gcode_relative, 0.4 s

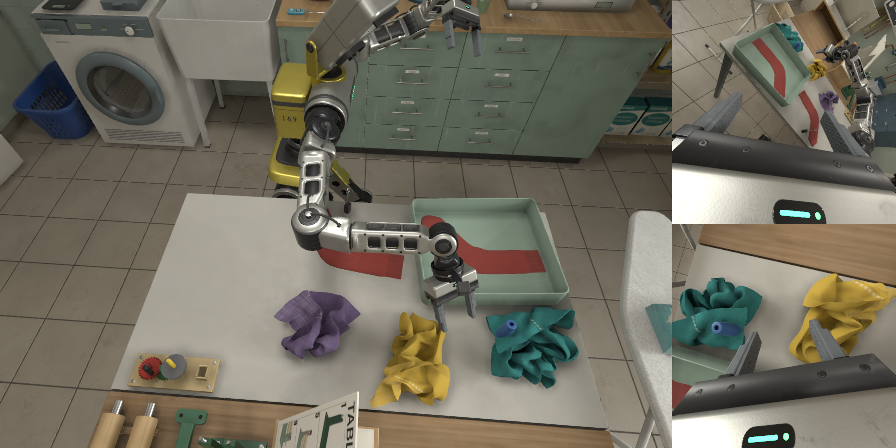R 438 -627 942, 32 -45 -83, -84 -55 -3, 68. L 420 87 1202, 21 -79 -57, -74 -52 43, 110. Base. Camera 224 -1062 1835, -9 60 -80, 99 15 -1

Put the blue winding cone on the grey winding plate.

T1 G91 G1 X82.5 Y50.4 Z-1.2 A-4.2 B-1.6 C10.8 S68.2
